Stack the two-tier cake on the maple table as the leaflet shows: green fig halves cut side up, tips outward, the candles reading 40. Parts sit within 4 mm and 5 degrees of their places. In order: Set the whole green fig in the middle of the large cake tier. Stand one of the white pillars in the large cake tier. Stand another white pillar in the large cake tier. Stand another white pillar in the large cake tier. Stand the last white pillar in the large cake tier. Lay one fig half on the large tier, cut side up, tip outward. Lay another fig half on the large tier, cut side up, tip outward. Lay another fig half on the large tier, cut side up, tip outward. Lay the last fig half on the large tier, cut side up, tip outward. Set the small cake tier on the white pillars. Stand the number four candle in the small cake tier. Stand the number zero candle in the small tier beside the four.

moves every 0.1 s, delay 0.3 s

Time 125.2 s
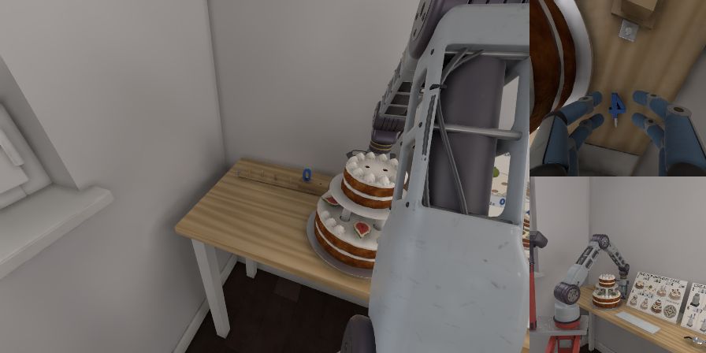C534 R584617401500600500504500600041t518472646i518529646m482529646r482471646e559497331 E474534

R500503500t500508500i500492500m500492500r500508500
Rt500504500i500496500m500496500r500506500
Rt500504500i500496500m500496500
Rt500503500i500496500m500496500r500504500
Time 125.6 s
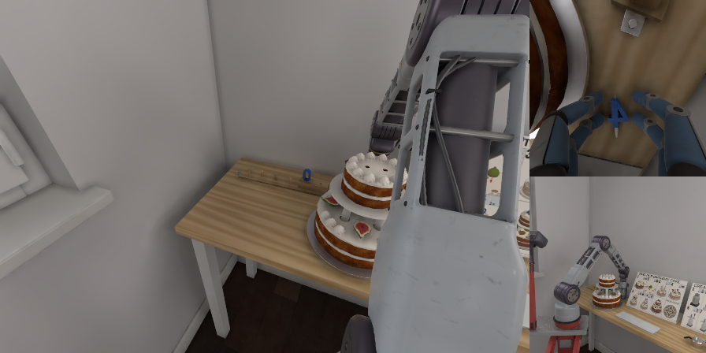C534 R584621401500600500504500600034t518476646i518526646m482525646r482473646e559499333 E474534

Rr500504500
hold
Rr500503500
Rt500503499i500496498m500494498r500506498
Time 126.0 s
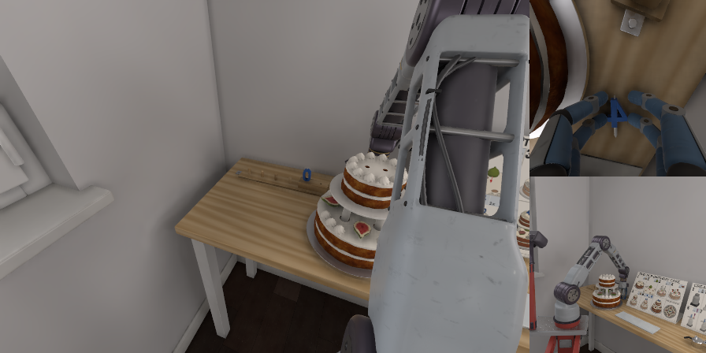C534 R584621401500600500504500600025t518480646i518521646m482522646r482476646e559499333 E474534

hold
Rt500504499i500495499m500493498r500507498
Ri500497500
R500500500
R500494500
R500486500
